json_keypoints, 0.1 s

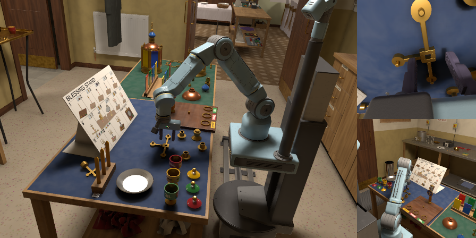R 514 284 45, 0 0 -100, -100 -3 0, 44. Base. Camera 342 1343 731, 9 -87 -48, -99 -13 6
{"arm": {"points": [513.4, 283.5, 165.3, 545.8, 284.6, 45.4, 481.8, 283.0, 45.2]}, "base": [0.0, 0.0, 0.000]}

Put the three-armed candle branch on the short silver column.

{"arm": {"points": [512.6, 283.2, 147.8, 544.9, 284.3, 28.0, 480.9, 282.6, 27.7]}, "base": [0.0, -0.2, 0.000]}
